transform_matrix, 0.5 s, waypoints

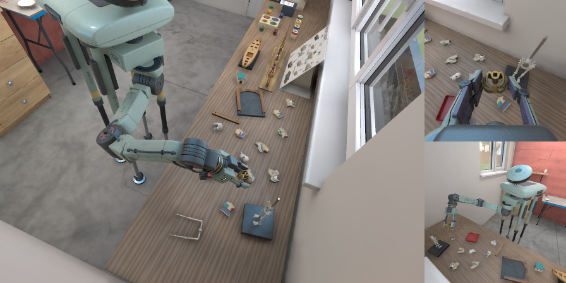R 838 -80 985, 45 56 -70, 78 -63 0, 51. Base. Camera 955 -462 1682, -34 48 -81, 73 68 10
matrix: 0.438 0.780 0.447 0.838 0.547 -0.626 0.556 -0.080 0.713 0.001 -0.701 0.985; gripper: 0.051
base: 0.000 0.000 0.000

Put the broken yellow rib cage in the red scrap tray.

matrix: 0.102 0.986 0.128 0.692 0.598 -0.164 0.784 -0.079 0.795 -0.004 -0.607 0.835; gripper: 0.046
